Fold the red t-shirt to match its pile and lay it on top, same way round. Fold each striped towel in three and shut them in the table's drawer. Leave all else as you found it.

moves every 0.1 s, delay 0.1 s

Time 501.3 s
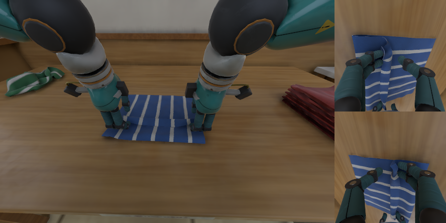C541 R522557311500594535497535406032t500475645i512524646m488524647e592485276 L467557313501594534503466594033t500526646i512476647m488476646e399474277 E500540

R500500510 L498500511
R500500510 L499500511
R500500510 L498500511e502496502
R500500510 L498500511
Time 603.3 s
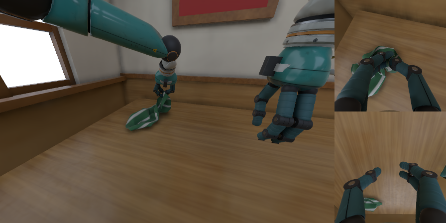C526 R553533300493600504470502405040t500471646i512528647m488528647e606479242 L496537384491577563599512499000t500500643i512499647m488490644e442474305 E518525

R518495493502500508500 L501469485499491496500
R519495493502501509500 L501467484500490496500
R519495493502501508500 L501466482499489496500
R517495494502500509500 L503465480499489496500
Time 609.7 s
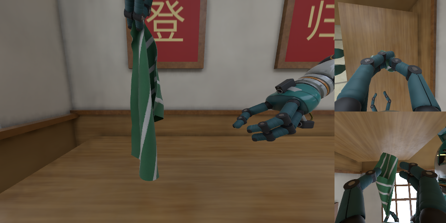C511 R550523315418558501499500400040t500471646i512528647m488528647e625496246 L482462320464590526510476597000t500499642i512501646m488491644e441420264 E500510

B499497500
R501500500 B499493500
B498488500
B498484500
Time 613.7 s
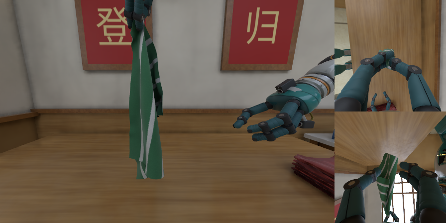C511 R550523315418558501499500400040t500471646i512528647m488528647e625496246 L482463320464590526510476597000t500499642i512501646m488491644e441420264 E500510

hold
hold
hold
hold
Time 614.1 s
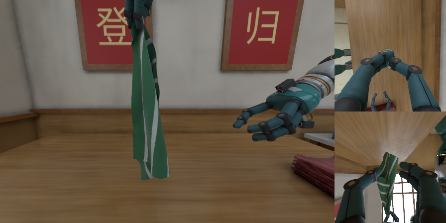C511 R550523315418558501499500400040t500471646i512528647m488528647e625496246 L482462320464590526510476597000t500499642i512501646m488491644e441420264 E500510

hold
hold
hold
hold
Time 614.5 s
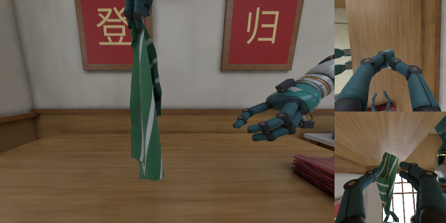C511 R550523315418558501499500400040t500471646i512528647m488528647e625496246 L482462320464590526510476597000t500499642i512501646m488491644e441420264 E500510

hold
hold
hold
hold
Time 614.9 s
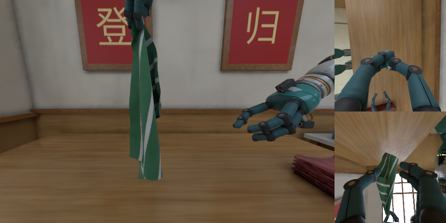C511 R550523315418558501499500400040t500471646i512528647m488528647e625496246 L482462320464590526510476597000t500499642i512501646m488491644e441420264 E500510

hold
hold
hold
hold
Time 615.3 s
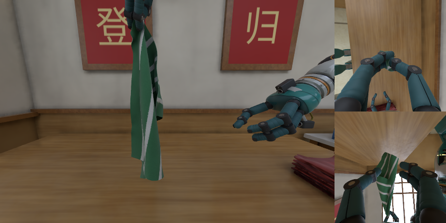C511 R550523315418558501499500400040t500471646i512528647m488528647e625496246 L482462320464590526510476597000t500499642i512501646m488491644e441420264 E500510

hold
hold
hold
hold
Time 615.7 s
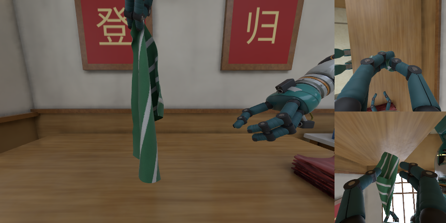C511 R550523315418558501499500400040t500471646i512528647m488528647e625496246 L482462320464590526510476597000t500499642i512501646m488491644e441420264 E500510

hold
hold
hold
hold
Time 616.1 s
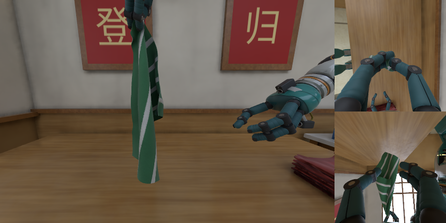C511 R550523315418558501499500400040t500471646i512528647m488528647e625496246 L482462320464590526510476597000t500499642i512501646m488491644e441420264 E500510

hold
hold
hold
hold
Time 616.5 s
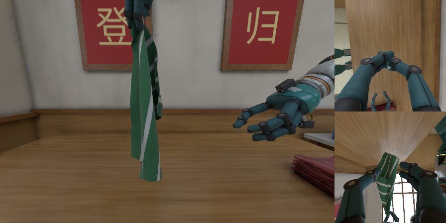C511 R550523315418558501499500400040t500471646i512528647m488528647e625496246 L482462320464590526510476597000t500499642i512501646m488491644e441420264 E500510

hold
hold
hold
hold
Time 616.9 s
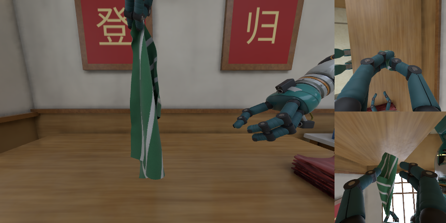C511 R550523315418558501499500400040t500471646i512528647m488528647e625496246 L482462320464590526510476597000t500499642i512501646m488491644e441420264 E500510

hold
hold
hold
hold
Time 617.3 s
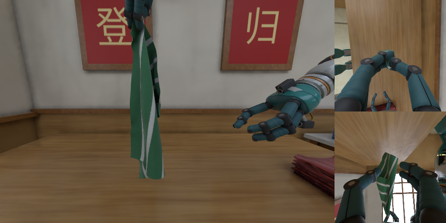C511 R550523315418558501499500400040t500471646i512528647m488528647e625496246 L482462320464590526510476597000t500499642i512501646m488491644e441420264 E500510

hold
hold
hold
hold
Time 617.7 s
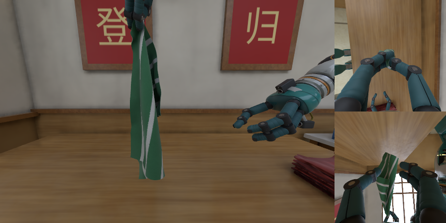C511 R550523315418558501499500400040t500471646i512528647m488528647e625496246 L482462320464590526510476597000t500499642i512501646m488491644e441420264 E500510

hold
R500495499505498499500t500502500i500498500m500498500
R499493499509495497500t500503499
R499495500511494496500t500512497i500491498m500491498
R498498500511494496500t500502500i500498500m500499500
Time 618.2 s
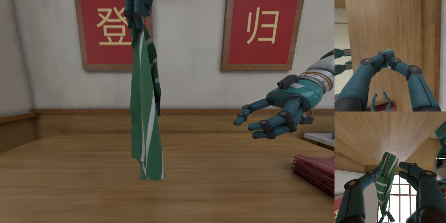C511 R550521315420560502504509400036t500473645i512527647m488526646e625495245 L482462320464590526510476597000t500499642i512501646m488491644e441420264 E500510

R498498499511494496500t500511497i500491498m500491498
R498497499512494496500t500497502i500500501m500500501
R498497499512494496500t500506499i500495499m500495499
R497497500512494496500t500495502i500502501m500503501
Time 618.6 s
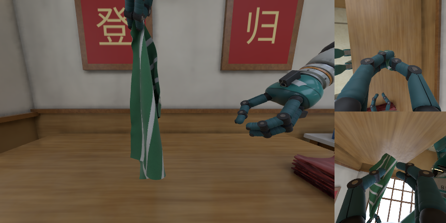C511 R549520314424564506514525404024t500480644i512521646m488521646e625494245 L482463320464590526510476597000t500499642i512501646m488491644e441420264 E500510

R497497500513494496500
R496497499513493496500i500503501
R496498499513493496500
R495498499513493495500
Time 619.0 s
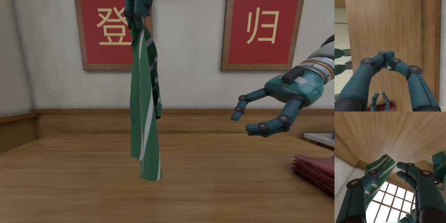C511 R547519314427568511525541412029t500477645i512522647m488523646e626493245 L482463320464590526510476597000t500499642i512501646m488491644e441420264 E500510

R495497499513493495500
R494497499513493495500
R494497499514493496500
R494497499514492496500
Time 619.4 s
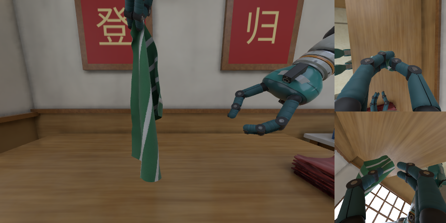C511 R545518314431571517538554425029t500476646i512523647m488523646e626492245 L482463320464590526510476597000t500499642i512501646m488491644e441420264 E500510

R493497499515492495500
R492497500515493495500
R493497499515493495500
R493497499515492495500
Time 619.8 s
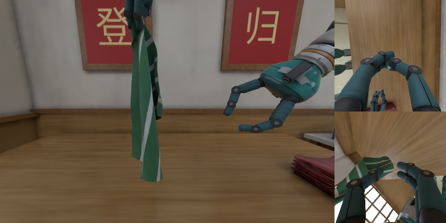C511 R542516314435571525550565443030t500476646i512523647m488523646e626492244 L482463320464590526510476597000t500499642i512501646m488491644e441420264 E500510

R492497499514492495500
R491497499514492495500
R491498499515492495500
R491498499515492495500
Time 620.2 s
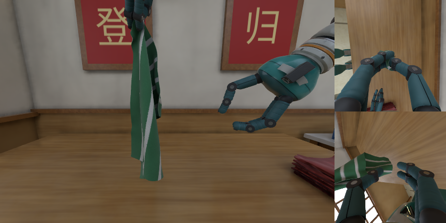C511 R539515314437571532562571465030t500476646i512523647m488523646e626491244 L482463320464590526510476597000t500499642i512501646m488491644e441420264 E500510

R491498499515492495500
R491497499515492495500
R490497499515492495500
R490498499515492495500
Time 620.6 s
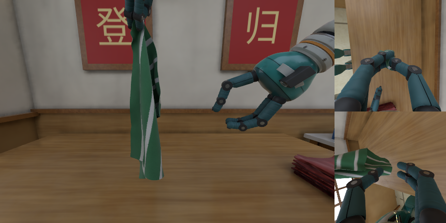C511 R535514314438568540570570489030t500476646i512523647m488523646e626492245 L482462320464590526510476597000t500499642i512501646m488491644e441420264 E500510

R490498499515492495500
R490498499515493495500
R490498499515493495500
R490498500514492495500
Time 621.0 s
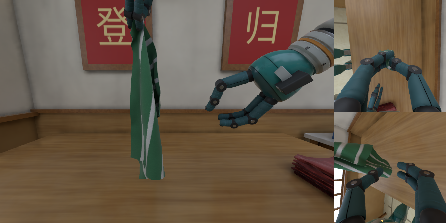C511 R530513314439563548576564513030t500476646i512523647m488523646e626493245 L482462320464590526510476597000t500499642i512501646m488491644e441420264 E500510

R490498500514492496500
R491497499514492496500
R491498499514493495500
R490498499514493495500
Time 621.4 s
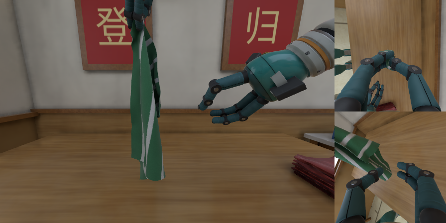C511 R526512314438558553578553534030t500476646i512523647m488523646e625495246 L482463320464590526510476597000t500499642i512501646m488491644e441420264 E500510

R489498500513493496500
R489498500513493496500
R488498501513493496500
R487499501513493496500
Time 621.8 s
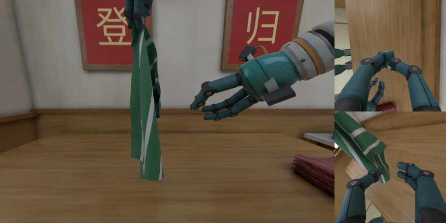C511 R521511314436551557577538552030t500476646i512523647m488523646e623497247 L482462320464590526510476597000t500499642i512501646m488491644e441420264 E500510

R487498501513493496500
R487498501512494496500
R487498501512494496500
R487499501512494496500
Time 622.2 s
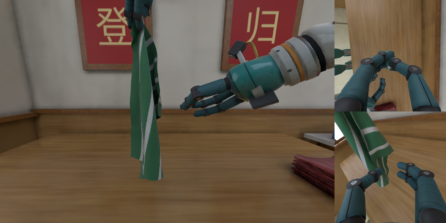C511 R516510315433545559573523565030t500476646i512523647m488523646e621500250 L482462320464590526510476597000t500499642i512501646m488491644e441420264 E500510

R487499501511494496500
R487499502511494496500e494500507
R488498502511494496500
R489498501510495497500
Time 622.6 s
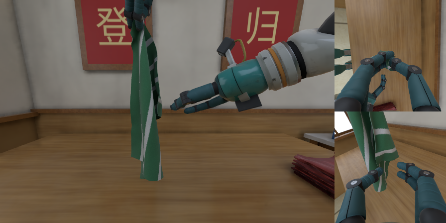C511 R510509316431539560567506574030t500476646i512523647m488523646e618501253 L482462320464590526510476597000t500499642i512501646m488491644e441420264 E500510

R493500501
R498500500502499500500
R500500500
hold
